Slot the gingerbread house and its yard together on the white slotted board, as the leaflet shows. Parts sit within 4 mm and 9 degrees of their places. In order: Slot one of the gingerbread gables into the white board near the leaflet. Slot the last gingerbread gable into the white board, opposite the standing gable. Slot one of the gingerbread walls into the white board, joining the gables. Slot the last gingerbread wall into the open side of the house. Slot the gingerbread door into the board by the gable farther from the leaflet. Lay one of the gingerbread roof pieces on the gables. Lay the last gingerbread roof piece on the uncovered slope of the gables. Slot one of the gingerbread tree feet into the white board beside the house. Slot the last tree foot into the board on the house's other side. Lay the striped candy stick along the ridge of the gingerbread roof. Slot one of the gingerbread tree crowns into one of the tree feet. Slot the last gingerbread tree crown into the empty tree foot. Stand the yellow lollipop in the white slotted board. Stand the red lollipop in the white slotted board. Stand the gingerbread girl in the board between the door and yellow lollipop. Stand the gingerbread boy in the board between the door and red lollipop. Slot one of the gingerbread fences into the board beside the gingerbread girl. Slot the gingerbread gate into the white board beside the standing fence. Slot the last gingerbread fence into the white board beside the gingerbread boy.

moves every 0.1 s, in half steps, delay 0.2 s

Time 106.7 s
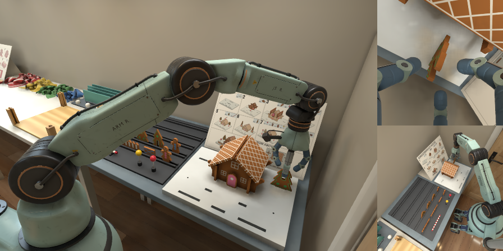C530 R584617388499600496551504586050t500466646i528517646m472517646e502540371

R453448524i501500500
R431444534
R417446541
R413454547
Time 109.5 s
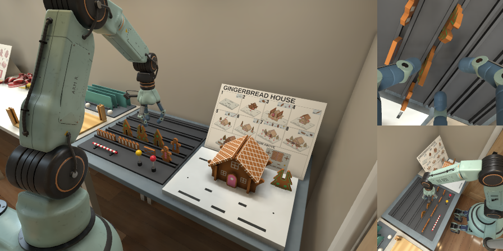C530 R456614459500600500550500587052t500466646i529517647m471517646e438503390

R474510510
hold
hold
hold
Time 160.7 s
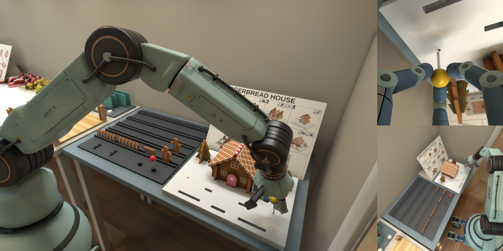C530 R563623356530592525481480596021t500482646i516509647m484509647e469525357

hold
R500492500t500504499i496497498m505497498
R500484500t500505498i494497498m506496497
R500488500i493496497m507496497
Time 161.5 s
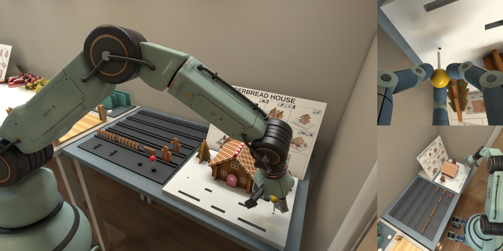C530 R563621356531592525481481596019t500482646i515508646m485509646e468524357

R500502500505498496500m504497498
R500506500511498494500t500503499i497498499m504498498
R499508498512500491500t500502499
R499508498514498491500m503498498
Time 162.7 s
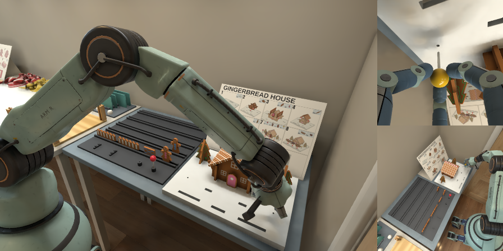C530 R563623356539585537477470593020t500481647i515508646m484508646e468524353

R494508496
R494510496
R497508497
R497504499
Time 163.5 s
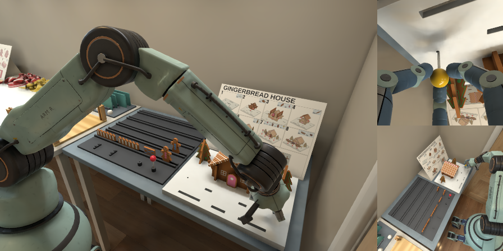C530 R562625355539585537477470593020t500481647i515508646m484508646e468524353

hold
hold
hold
R505500507490498508500
R511500513481500518500i497498499m503498499
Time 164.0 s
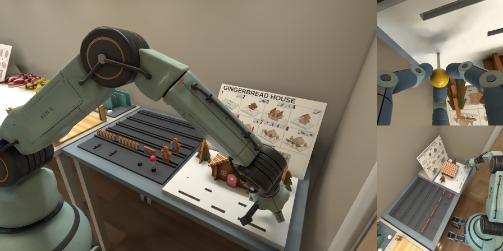C530 R562626355539585537477470593020t500481647i515508646m484508646e468524353

R515502518476502522500m503499499
R517502517473502520500i498499499
R514500514480500514500
R507502508486500509500t500502499
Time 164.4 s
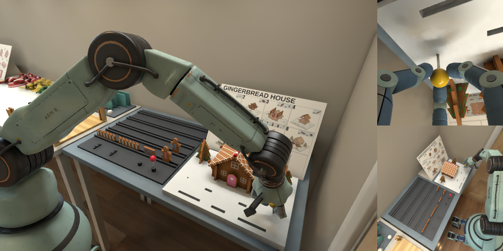C530 R564626358528593525480480596020t500482647i516508647m484509646e472528358

R503504503
R503504501m502498499
hold
hold
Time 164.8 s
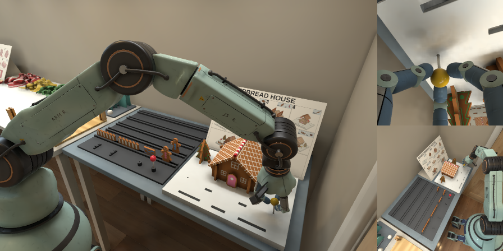C530 R565627359522596517481487597021t500482646i516509647m484509646e473531359

R500502500499500503500
R503502501t500501500i499500500m501500500
R508500504493502509500t500499500i501501500m499501500
R510500505487502517500t500497500i503501500m498501500
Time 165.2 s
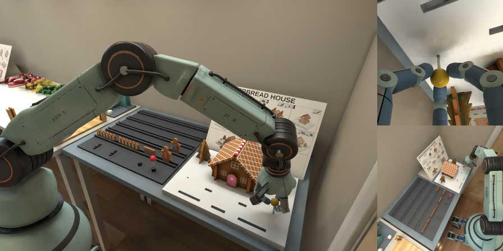C530 R565627359521596516482488598020t500482646i516509646m484509646e474531359

R513502506486502520500m498501500
R515502505486502520500
R512500504488500515500i501501500
R508500504490500512500
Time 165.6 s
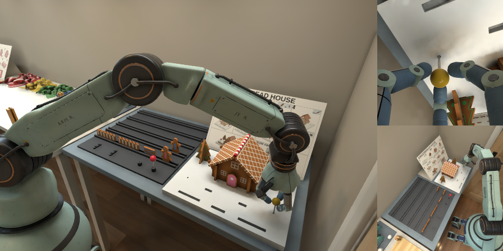C530 R567627360509599508484494599025t500479646i518510646m482510647e479541361

R505500502493500509500
R503500501496500506500m499500500
hold
R500500500
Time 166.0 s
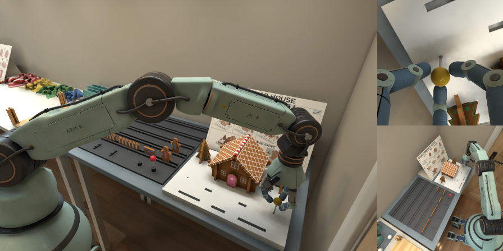C530 R569627360501600501484499599026t500479646i519510646m482510647e483549362

hold
hold
Rt500488500i510506500m490506500
Rt500487500i511507500m489507500
hold
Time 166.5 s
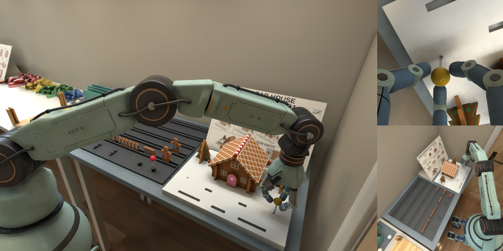C530 R569627360500600501484499599027t500478646i519510646m481511647e483549362

hold
hold
hold
hold
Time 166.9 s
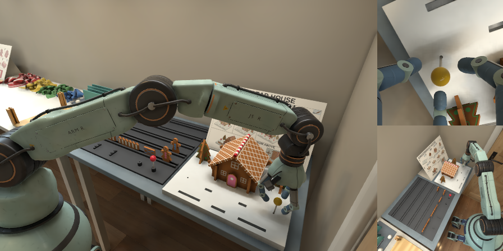C530 R569627360500600501484499599052t500466646i529517647m470517647e483549362

hold
R500492500
R500476500
R498466501500502500500
R494466502
R479470506500506500500
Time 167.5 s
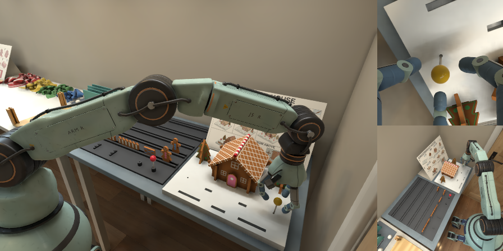C530 R569624360500600501484499599053t500466646i530517647m470517647e482547362

R454474513500512500500
R429474522500518500500
R412476526500522500500
R404478529499526503500
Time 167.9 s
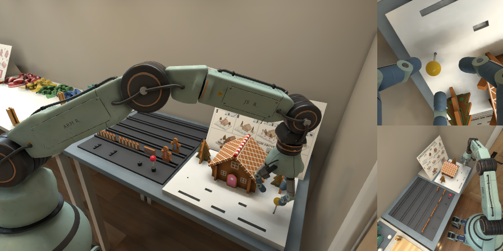C530 R562618362501600501491499600053t500466646i530517647m470517647e475533365

R403482531499530503500
R404488533501532502500
R404490533501534502500
R402492536501536502500
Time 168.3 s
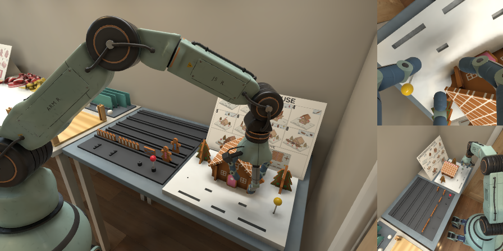C530 R541613369501600500512500599053t500466646i530517647m470517647e459515370

R406494539499536503500
R411498541499536503500
R411502543501536502500
R413506547501536502500
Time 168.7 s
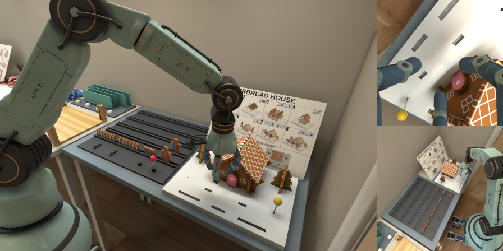C530 R520612377501600500538500593053t500466646i530517647m470517647e443504374

R415508553501534502500
R416512556501534502500
R417516558501534502500
R418518562501534502500
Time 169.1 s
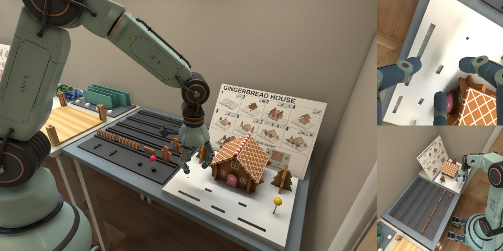C530 R501613388501600500561500579053t500466646i530517647m470517647e430499377

R418518562501532502500
R418516560501528502500
R419514557501526502500
R431510549503520501500
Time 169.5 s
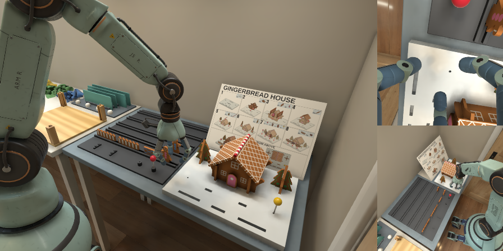C530 R483617401500600499579500562053t500466646i530517647m470517647e421496380

R445508537502514499500
R466504523501508502500
R486502509
R499500503
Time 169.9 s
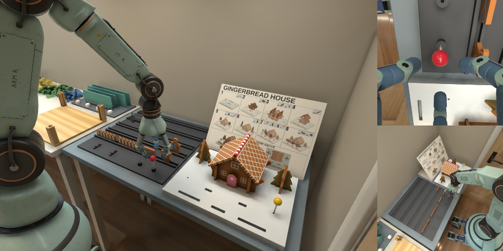C530 R469619410501600499586500551053t500466646i530517647m470517647e416495380

hold
hold
R502514499t500512500i490494500m511494500
R503528497
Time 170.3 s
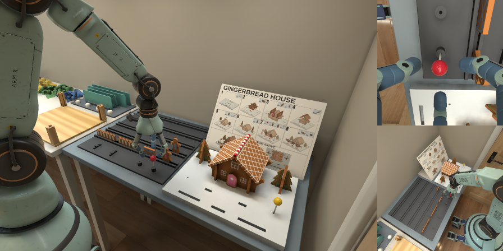C530 R469619411500600500587500550053t500466646i530517647m470517647e416495380

R505534496t500512500i490494500m511493500
R504530499t500501500i498499499m503498499
R502518499t500505498i494496497m506496497
Rt500501500i499499500m502499500
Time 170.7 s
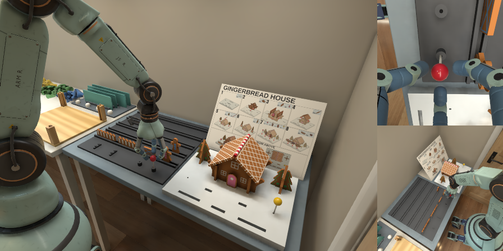C530 R469625410499600500586501550029t500478647i520512647m481511647e420497383

Rt500505499i495497499m506497499
Rt500505498i493496498m507496497
Rt500502501i498499501m501499501
Rt500501500i499500500m501499500
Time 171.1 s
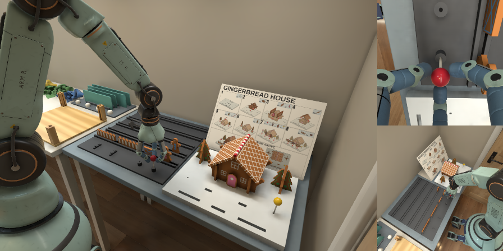C530 R470627410500600500587500550022t500481646i517510646m484509646e421497383

Rt500504499i495497498m505497498
Rt500505497i494496496m507496496
Rt500506498i493495497m508495496
Ri493496497m508496497
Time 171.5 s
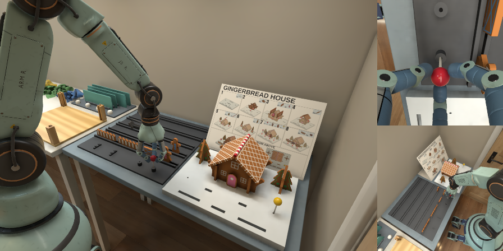C530 R470627410500600500587500550020t500482646i516509646m485508646e421497383

Rm507496497
R500498500
R500484500
R500470500499500498500
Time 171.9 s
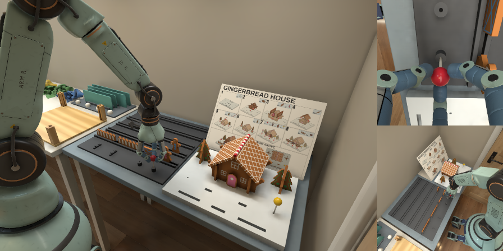C530 R469626410500600500587500550019t500482646i516509646m486508646e421497383

R502464499499500496500
R508466497498500494500
R526470495495500491500
R545476490491502486500
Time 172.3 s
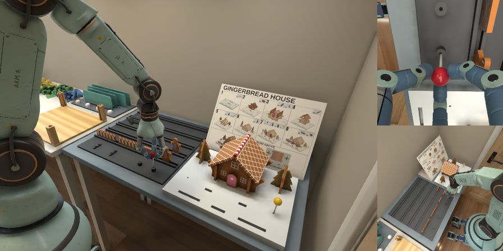C530 R470620410502600499586499550019t500482646i516509646m486508646e416495380

R560486484488502479500
R572496480486500473500
R577504478483500470500
R576510476483502470500
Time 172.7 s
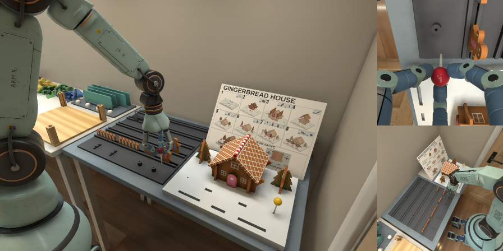C530 R480616407513599493586492550019t500482646i516509646m486508646e417495380

R561518480487500477500
R544522486490500484500
R525526493494500489500
R509526497
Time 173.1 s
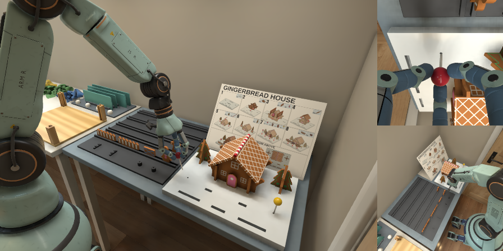C530 R495619402530594482584482551019t500482646i516509646m486508646e424498384

R502516499
hold
hold
hold
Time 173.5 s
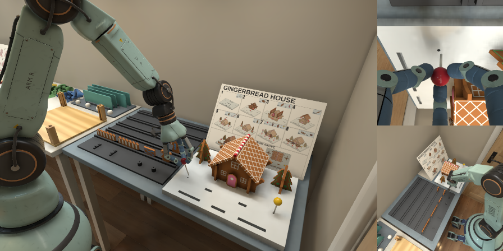C530 R498623401533592480584481551019t500482646i516509646m486508646e426500386

R497502499499500496500
R497504499496502495500
R496504499494502496500
R496502501494502496500
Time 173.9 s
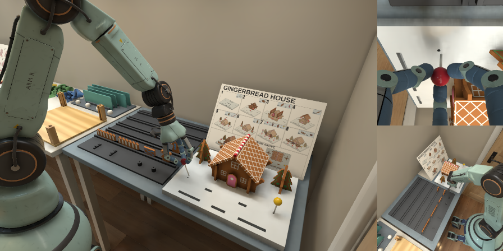C530 R497623401535591479584480551019t500482646i516509646m486508646e426500387

R496502499496500495500
R496504499496500495500
R496506501
R496506501
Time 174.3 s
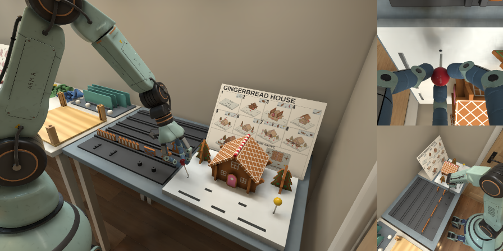C530 R497624401538589476583478551019t500482646i516509646m486508646e426500388

R498504501
R498504501
R498504501
R498504501
